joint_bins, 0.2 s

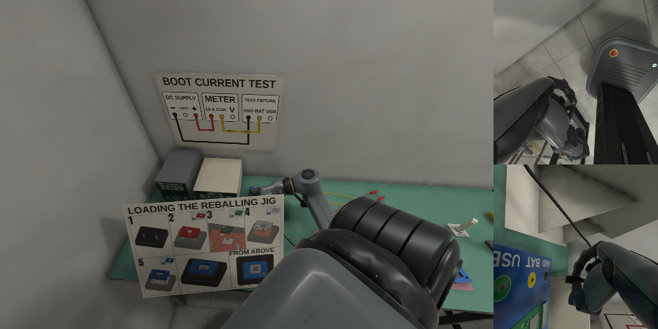R joints -22 13 32 96 -87 84 34, 398 -352 862, 78 18 -61, -3 97 25, 0, tips 17 35 107, 25 56 108, 6 45 63, -13 42 57. L joints -40 36 -20 125 40 -100 81, 102 225 724, -65 -65 -39, 0 -52 85, 29, tips 17 -15 108, 27 -77 109, 6 -44 75, -13 -40 67. Torso joints 688. Base. Head -43 45. Camera 110 -56 1446, 52 -49 -70, -68 -73 0

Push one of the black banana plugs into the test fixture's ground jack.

127 128 127 130 125 126 129 0 128 128 128 128 128 128 128 128 128 128 128 128 128 128 128 128 128 128 128 77 128 128 128 128 128 128 128 128 128 128 128 128 128 128 128 128 128 128
